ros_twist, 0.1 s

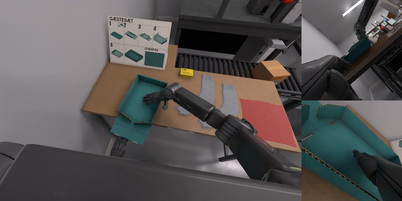R 492 30 800, -4 -11 -99, 34 93 -12, 26, tips 46 87 62, 23 120 81, 4 131 83, -15 121 82, -33 101 75. L 242 174 735, 80 -17 -57, -56 12 -82, 81, tips 12 11 103, 18 -89 104, 3 -89 106, -11 -90 103, -23 -85 87. Base. Head 8 59. Camera 118 10 1474, 51 7 -86, 14 -99 0

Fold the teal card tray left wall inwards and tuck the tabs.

right_twist: {linear: {x: 0.000, y: 0.000, z: 0.000}, angular: {x: 0.00, y: 0.00, z: 0.00}}
right_gripper: {position: 0.025}
right_thumb: {thumb_x: 0.000, thumb_y: 0.000, thumb_z: 0.000}
right_index: {index_x: 0.000, index_y: 0.000, index_z: 0.000}
right_middle: {middle_x: 0.000, middle_y: 0.000, middle_z: 0.000}
right_ring: {ring_x: 0.000, ring_y: 0.000, ring_z: 0.000}
right_little: {little_x: 0.000, little_y: 0.000, little_z: 0.000}
left_twist: {linear: {x: 0.013, y: -0.005, z: -0.001}, angular: {x: 0.00, y: 0.00, z: 0.00}}
left_gripper: {position: 0.081}
left_thumb: {thumb_x: 0.000, thumb_y: 0.000, thumb_z: 0.000}
left_index: {index_x: 0.000, index_y: 0.000, index_z: 0.000}
left_middle: {middle_x: 0.000, middle_y: 0.000, middle_z: 0.000}
left_ring: {ring_x: 0.000, ring_y: 0.000, ring_z: 0.000}
left_little: {little_x: 0.000, little_y: 0.000, little_z: 0.000}
cmd_vel: {linear: {x: 0.000, y: 0.000}, angular: {z: 0.00}}
head: {pan: 0.00, tilt: 0.00}
